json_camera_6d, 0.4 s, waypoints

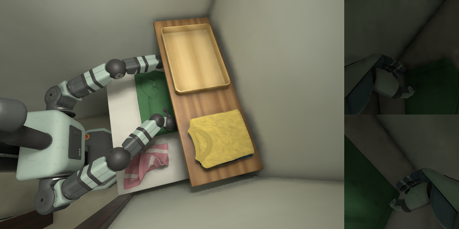R 64 65 972, -7 32 95, 97 -18 13, 30, tips 13 18 105, 17 61 106, 3 61 106, -10 61 102. L 76 -235 1078, -7 31 95, -98 17 -13, 37, tips 13 -14 105, 18 -64 105, 3 -65 105, -11 -64 102. Base. Camera 965, 10 -32 -94
{"right": {"position": [0.064, 0.065, 0.972], "rotation": [-0.215, -0.931, 0.295, 0.975, -0.184, 0.128], "gripper": 0.030, "thumb": [0.013, 0.018, 0.105], "index": [0.017, 0.061, 0.106], "middle": [0.003, 0.061, 0.106], "ring": [-0.010, 0.061, 0.102]}, "left": {"position": [0.076, -0.235, 1.078], "rotation": [0.205, 0.936, -0.286, -0.976, 0.174, -0.131], "gripper": 0.037, "thumb": [0.013, -0.014, 0.105], "index": [0.018, -0.064, 0.105], "middle": [0.003, -0.065, 0.105], "ring": [-0.011, -0.064, 0.102]}, "base": [0.000, 0.000, 0.000]}

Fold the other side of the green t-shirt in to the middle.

{"right": {"position": [0.061, 0.072, 0.987], "rotation": [-0.214, -0.933, 0.289, 0.973, -0.179, 0.144], "gripper": 0.031, "thumb": [0.013, 0.018, 0.105], "index": [0.017, 0.061, 0.106], "middle": [0.003, 0.061, 0.106], "ring": [-0.010, 0.061, 0.102]}, "left": {"position": [0.074, -0.230, 1.093], "rotation": [0.200, 0.936, -0.290, -0.976, 0.163, -0.145], "gripper": 0.037, "thumb": [0.012, -0.014, 0.105], "index": [0.017, -0.065, 0.105], "middle": [0.003, -0.064, 0.105], "ring": [-0.011, -0.065, 0.102]}, "base": [0.000, 0.000, 0.000]}
